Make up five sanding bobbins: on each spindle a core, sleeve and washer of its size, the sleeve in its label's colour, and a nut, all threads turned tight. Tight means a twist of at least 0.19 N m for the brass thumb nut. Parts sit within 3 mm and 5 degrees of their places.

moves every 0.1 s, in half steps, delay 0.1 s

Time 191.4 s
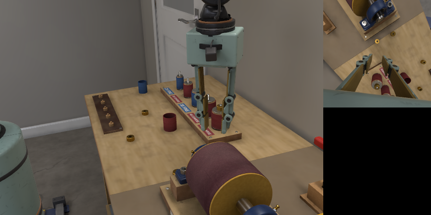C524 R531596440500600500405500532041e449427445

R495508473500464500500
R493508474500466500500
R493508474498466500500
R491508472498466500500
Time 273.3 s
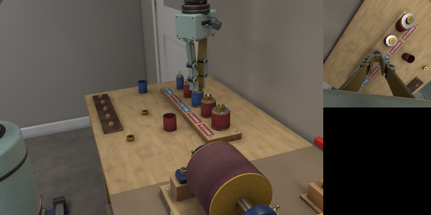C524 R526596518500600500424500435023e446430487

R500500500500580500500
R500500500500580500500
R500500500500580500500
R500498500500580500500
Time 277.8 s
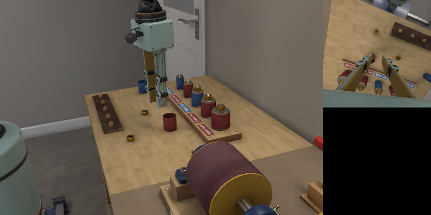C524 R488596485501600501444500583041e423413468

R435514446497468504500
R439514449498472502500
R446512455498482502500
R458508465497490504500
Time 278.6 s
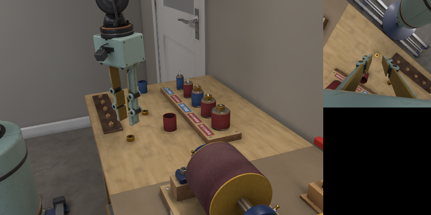C524 R470601470500600501424500565041e418410461

hold
hold
hold
R500516500
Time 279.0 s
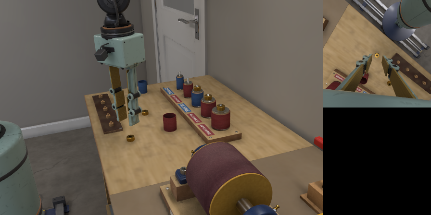C524 R470600470500600500424500565041e418410462

R502532500
R502548500
R500552500
R502550500
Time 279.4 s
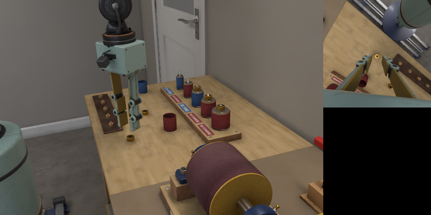C524 R470608470499600500424499565041e428415463

R502538502
R500522502
R500510500
R500504500
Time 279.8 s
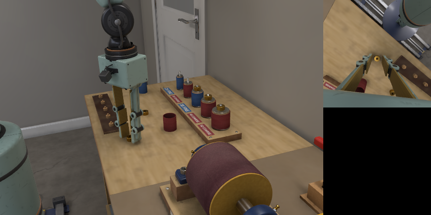C524 R470616470499600500424500565041e435419464

R500502500
hold
hold
R500500500500500500475
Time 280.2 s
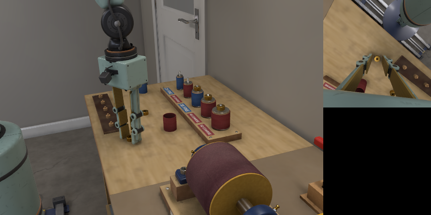C524 R470616470500600500424500565041e435419464

hold
hold
hold
hold
hold
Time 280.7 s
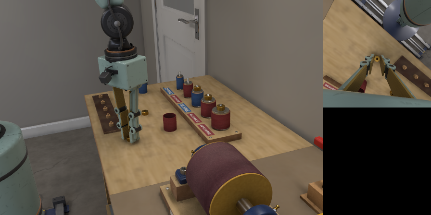C524 R470616470500600500424500565024e435419464

R500488500
R500468500500500500490
R504448509
R516438524500496500500
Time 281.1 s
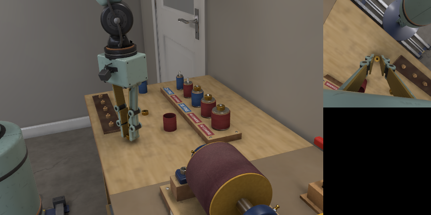C524 R470611470500600500424500565024e428415464

R532444543500486500500
R545460562500476502500
R555476574500468502500
R556484576502464500500
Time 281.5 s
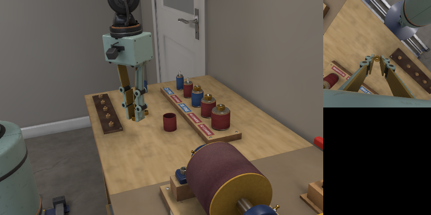C524 R478600481499600499416500555024e423413469

R554486576504464499500
R554486576505464497500
R554484576504464499500
R554486576504464499500
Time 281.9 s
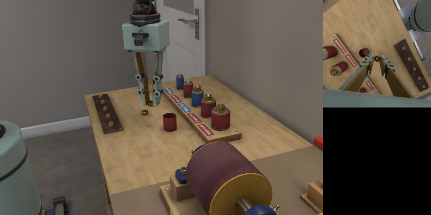C524 R489597497500600498405500530024e426416477

R554486576504464499500
R552486576504464499500
R552486576502464498500
R555484574502464498500
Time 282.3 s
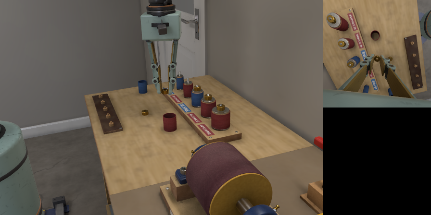C524 R501593514499600499400499503024e431420485

R555486574505464497500
R555488574505466497500
R551490571502472498500
R546496564502482498500
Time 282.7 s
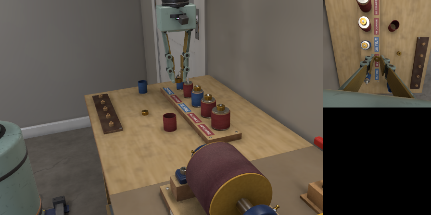C524 R512590530499600499403499477024e437425493

R533502547502490498500
R519504526
R508502510
R502502502
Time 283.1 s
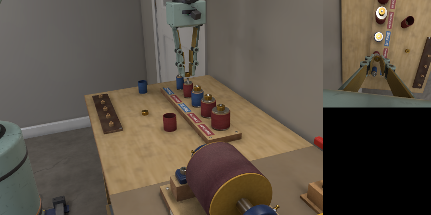C524 R518590539499600499405499470024e440429497

hold
hold
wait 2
R500502500
R500506500
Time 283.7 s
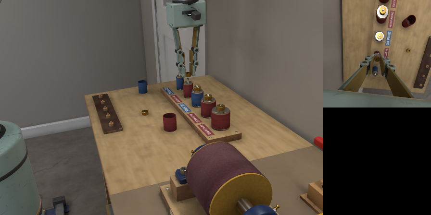C524 R518590539500600500404500470024e440428497

R500510500
R500510500
R500510500
R500508498
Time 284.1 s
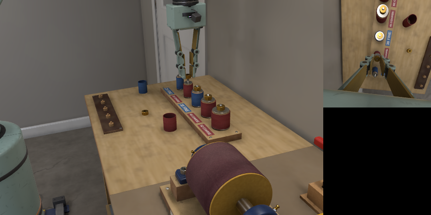C524 R518592539500600499404500470024e441429498

R500510498
R500510500
R500510502
R500508500
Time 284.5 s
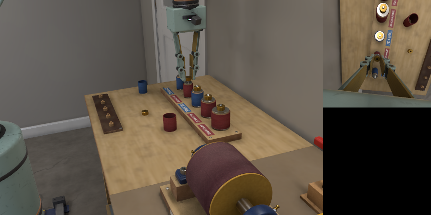C524 R518594539500600499404500470024e442430498

R500506500
R500500500
hold
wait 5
R500502500500504500500
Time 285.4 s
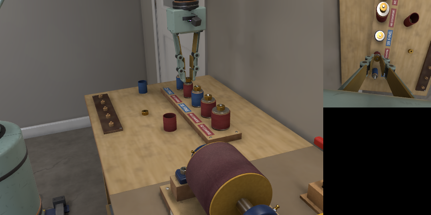C524 R518595539500600499404500470024e442430498

R500502500500520500500
R500502500500538498500
R500502500500558498500
R500502500500572500500
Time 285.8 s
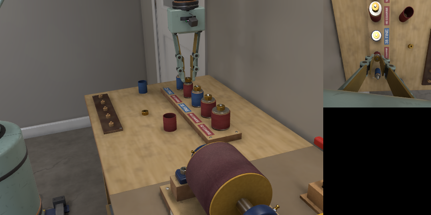C524 R518595539501600500400501498024e442430498

R500502500500576500500
R500502500500578500500
R500502500502580500500
R500502500502580500500
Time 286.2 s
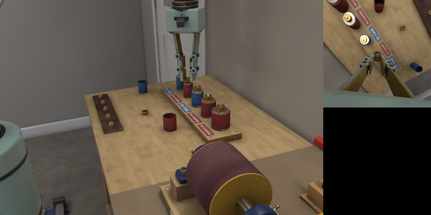C524 R519595539500600500416500555024e442430498

R500502500500580500500
R500502500500582500500
R500502500500582500500
R500502500500582500500
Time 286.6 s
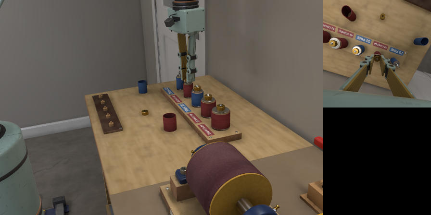C524 R519595539501600500464500593024e442430498

R500502502500582500500
R500502502500582500500
R500502502502580500500
R500502500502580500500
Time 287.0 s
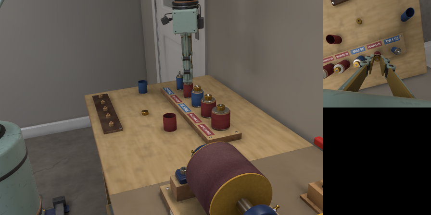C524 R519595539500600500526500597024e442430498

R500502502500582500500
R500502502500582500500
R500502502502582500500
R500502502502580500500
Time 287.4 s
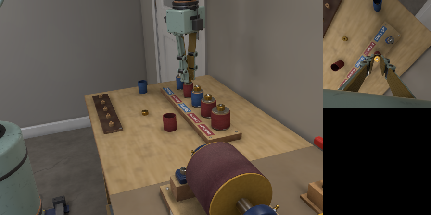C524 R519595539500600500578500562024e442430498

R500500502500580500500
R500500502500578500500
R500500502502578500500
R500500502502578498500
